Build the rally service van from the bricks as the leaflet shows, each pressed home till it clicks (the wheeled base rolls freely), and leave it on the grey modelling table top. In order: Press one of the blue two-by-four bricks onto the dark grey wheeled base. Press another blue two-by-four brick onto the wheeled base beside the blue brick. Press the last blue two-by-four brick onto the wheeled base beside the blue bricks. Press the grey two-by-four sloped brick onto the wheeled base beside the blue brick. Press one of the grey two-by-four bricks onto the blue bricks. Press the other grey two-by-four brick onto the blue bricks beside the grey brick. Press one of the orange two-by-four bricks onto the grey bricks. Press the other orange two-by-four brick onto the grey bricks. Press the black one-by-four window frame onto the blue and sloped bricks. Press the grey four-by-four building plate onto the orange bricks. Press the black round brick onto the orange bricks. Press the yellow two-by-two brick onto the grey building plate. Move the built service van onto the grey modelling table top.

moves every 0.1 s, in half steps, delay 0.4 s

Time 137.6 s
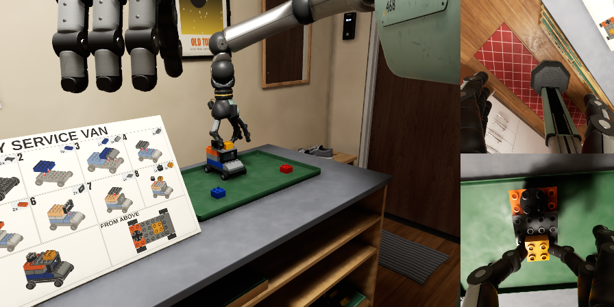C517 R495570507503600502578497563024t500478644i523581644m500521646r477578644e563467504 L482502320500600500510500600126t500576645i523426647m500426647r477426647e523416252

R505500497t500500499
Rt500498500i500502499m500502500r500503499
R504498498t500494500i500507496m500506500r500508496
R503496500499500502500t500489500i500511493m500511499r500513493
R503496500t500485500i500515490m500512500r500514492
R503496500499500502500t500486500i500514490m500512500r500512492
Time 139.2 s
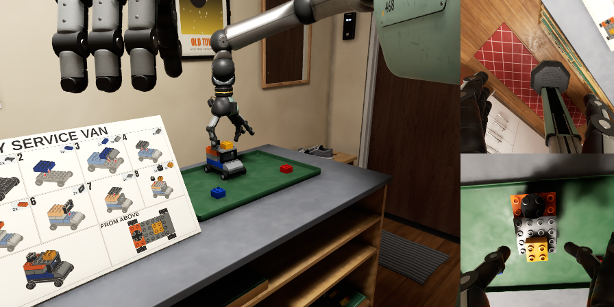C517 R494568509500600500578500563075t500453644i523600632m500546646r477603629e565466505 L482502320500600500510500600126t500576645i523426647m500426647r477426647e523416252

R495538509i500502498
R500536503
R504524498
R507512495
hold
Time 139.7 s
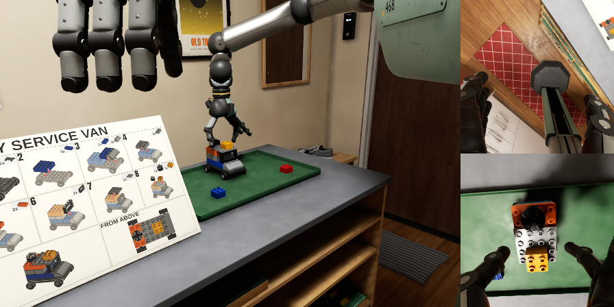C517 R492572512500600500578500563076t500452644i523601631m500546646r477602630e560468503 L482502320500600500510500600126t500576645i523426647m500426647r477426647e523416252

hold
hold
Rt500501500i500502498m500498500
Rt500505500m500495500
R504500495t500508500m500491500
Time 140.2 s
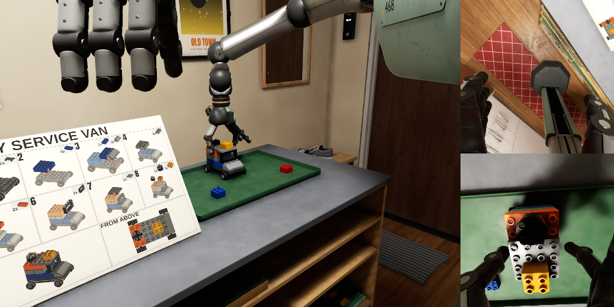C517 R492577513500600500578500563076t500452644i523601631m500546646r477602630e559469503 L482502320500600500510500600126t500576645i523426647m500426647r477426647e523416252

Rt500511500i500502498m500489500
Rt500501500m500498500
Rt500507500i500501499m500490499r500499500
R505500497t500516498i500499501m500476495r500497503
Rt500527494i500496503m500462487r500494505
Rt500528493i500494505m500462486r500494505
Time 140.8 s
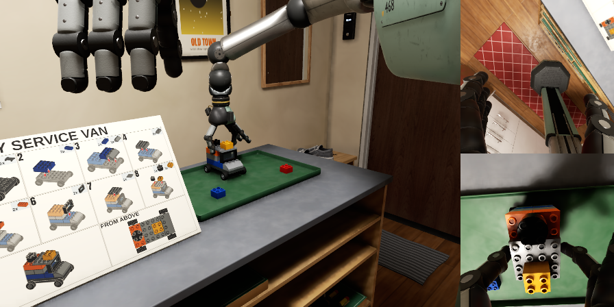C517 R491577512500600500578500563061t500459645i523600631m500537647r477602630e559469503 L482502320500600500510500600126t500576645i523426647m500426647r477426647e523416252

Rt500532491i500493505m500459484r500493505
Ri500493505r500494504
Rt500531492r500495503
Ri500494504r500494504
Ri500495503r500493504
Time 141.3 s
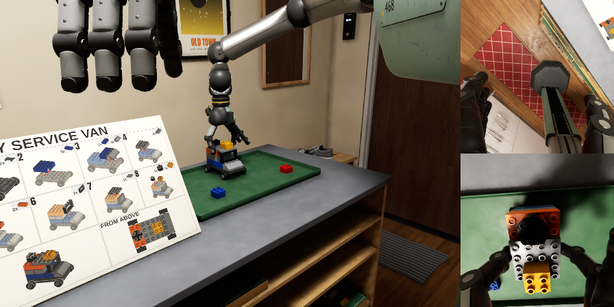C517 R491577512500600500578500563057t500460645i523594636m500535646r477594636e559469503 L482502320500600500510500600126t500576645i523426647m500426647r477426647e523416252

hold
R505496497
R507490495i500497502r500496502
R505478491
R507468482
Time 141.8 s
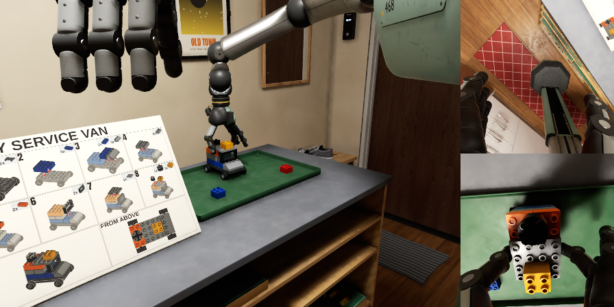C517 R491577512500600500578500563056t500461644i523586642m500535646r477585642e559469503 L482502320500600500510500600126t500576645i523426647m500426647r477426647e523416252

R514468457499504502500i500499500r500497501
R521478432500508500500i500501499
R523484418500516500500
R525488415498526499500i500498501r500498501e484496497
R525490412498536499500
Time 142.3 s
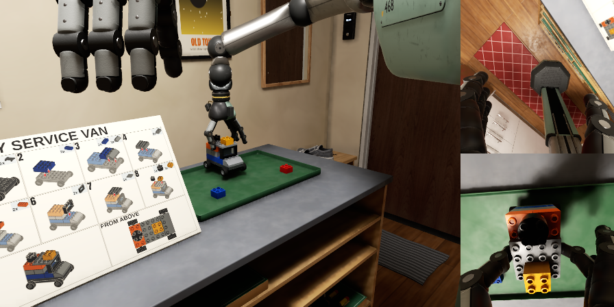C517 R492571509500600500578500562056t500461644i523583643m500535646r477581644e563467504 L482502320500600500510500600126t500576645i523426647m500426647r477426647e523416252

R524488414498540499500
R525490412498542499500
R525490412498544499500
R525488415498546499500
R525488415498550499500
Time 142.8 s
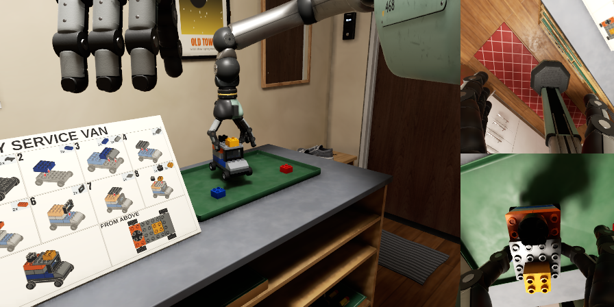C517 R498567486499600500592500539056t500461644i523582644m500535646r477578645e565467505 L482502320500600500510500600126t500576645i523426647m500426647r477426647e523416252

R524490414498552499500
R524490414500550500500e456496488
R525490412500550500500e454494486
R525488412498550499500
R524490414498550499500
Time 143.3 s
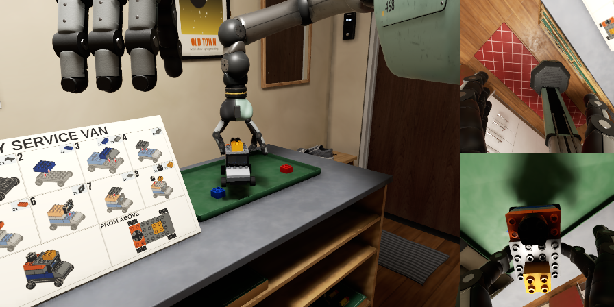C517 R504564464499600500600501495056t500461644i523581644m500535646r477577645e560467503 L482502320500600500510500600126t500576645i523426647m500426647r477426647e523416252

R524494414498548499500e440488472 Le475490537
R523512421500544497500e440492469
R518530430501542498500e446512472
R515550453500540500500e468528479
R506560479500534500500
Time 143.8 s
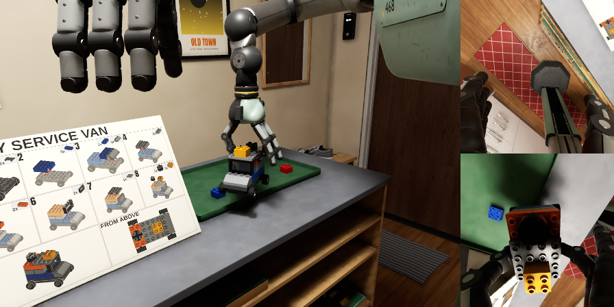C517 R510562441499600500587501450056t500461644i523581644m500535646r477577645e545465497 L482502320500600500510500600126t500576645i523426647m500426647r477426647e523416252

R504552495500524500500
R503534500500514500500
R504522498500508500500
R504516495
hold
